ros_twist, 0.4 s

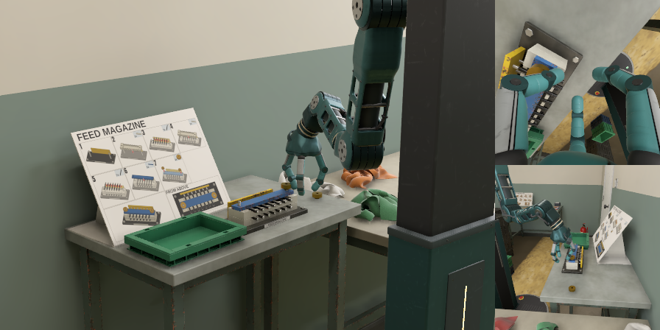R 466 -145 80, 0 0 -100, -99 -15 0, 44, tips 0 -29 151, 27 16 152, -27 15 152. Base. Camera -1053 1244 707, 76 -60 -27, -62 -78 0

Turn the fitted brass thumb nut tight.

twist: {linear: {x: 0.038, y: 0.056, z: -0.001}, angular: {x: 0.00, y: 0.00, z: 0.00}}
gripper: {position: 0.045}
thumb: {thumb_x: 0.000, thumb_y: 0.000, thumb_z: 0.000}
index: {index_x: 0.000, index_y: 0.000, index_z: 0.000}
middle: {middle_x: 0.000, middle_y: 0.000, middle_z: 0.000}
cmd_vel: {linear: {x: -0.001, y: 0.000}, angular: {z: 0.003}}
